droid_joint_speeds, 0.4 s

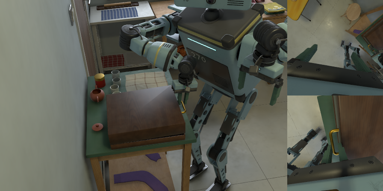R joints 120 4 -104 122 -94 80 54, 296 22 107, 7 -5 -100, 89 -44 9, 20. L joints 28 122 20 109 128 -99 27, 353 416 404, 0 0 -100, 0 -100 0, 110. Torso joints 429. Base. Camera 1104 803 998, -47 -64 -60, -78 63 -6

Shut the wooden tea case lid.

[0.09, 0.40, 0.09, -0.11, 0.16, 0.05, -1.20, 0.81, -0.01, 0.01, 0.00, 0.00, 0.00, 0.00, 0.00, 0.00, 0.000, 0.000, 0.000, 0.000]
